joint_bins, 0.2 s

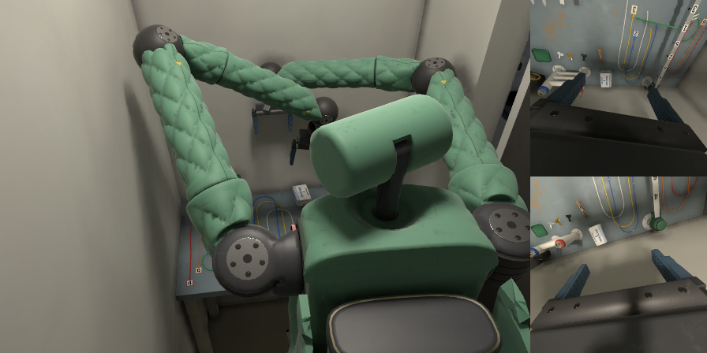R joints 100 9 -101 79 -79 83 -111, 831 159 350, 0 0 -100, 0 100 0, 110. L joints 123 23 -128 119 -80 65 -98, 652 50 326, 11 16 -98, 4 99 17, 110. Torso joints 769. Camera -442 203 1188, 77 0 -64, -5 -100 -6

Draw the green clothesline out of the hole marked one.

128 127 128 128 128 128 129 255 137 122 138 140 129 143 143 255 129
